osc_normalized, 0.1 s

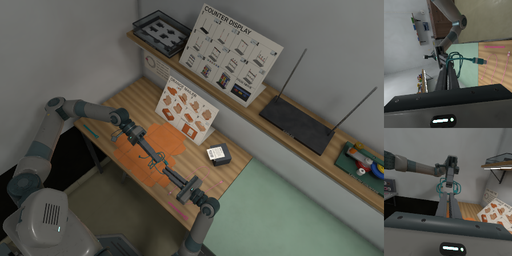R 525 -72 1223, 0 100 0, 100 0 0, 8. L 526 -12 1255, -1 -93 -38, 0 38 -93, 5. Base. Camera 137 -395 2308, 49 29 -82, 64 -76 11

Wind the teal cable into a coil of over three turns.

[-0.001, 0.024, 0.000, 0.000, 0.000, 0.000, 0.59, 0.000, 0.000, 0.000, 0.000, 0.000, 0.000, 1.00, 0.000, 0.000, 0.000]
